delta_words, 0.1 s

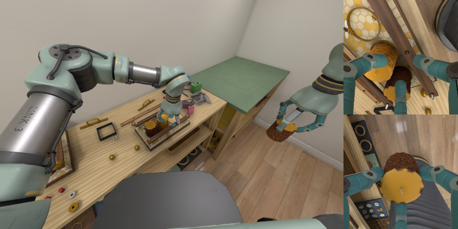R 415 321 267, 0 100 0, -5 0 -100, 56, tips 0 -35 146, 31 19 146, -32 20 146. L -12 430 386, -11 99 11, 63 15 -76, 42, tips 0 28 147, 25 -15 147, -25 -15 146. Base. Head -4 45. Camera 549, 0 71 70, 100 0 0

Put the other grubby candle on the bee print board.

R left 20 up 13 away 10 cw 2 close 15t500516495i478490492m522489492 L left 28 up 4 away 4 tipaway 1 ccw 10 tipright 1 close 10t500495500i497502500m504502500 B500500500
